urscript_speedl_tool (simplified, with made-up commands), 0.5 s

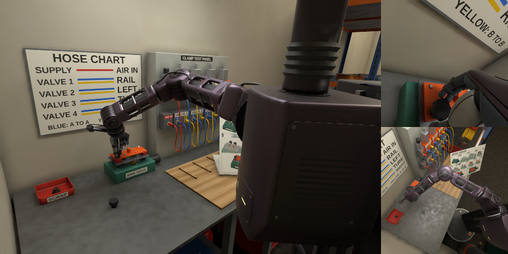R -284 374 807, -1 100 0, -7 0 100, 38, tips 11 13 104, 20 64 106, 5 64 105, -8 35 48, -18 35 43. Base. Camera 497, 1 30 95, 100 -4 0

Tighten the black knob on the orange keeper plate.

speedl(in_tool([0.000, 0.000, -0.002, 0.04, 0.02, -1.87]), a=5)
rq_move(136)
set_thumb([-0.001, 0.004, 0.000])
set_index([0.001, -0.007, 0.000])
set_middle([0.000, -0.003, 0.000])
set_ring([0.000, -0.002, 0.010])
set_little([0.002, -0.005, 0.012])
set_base([0.000, 0.000, 0.000])
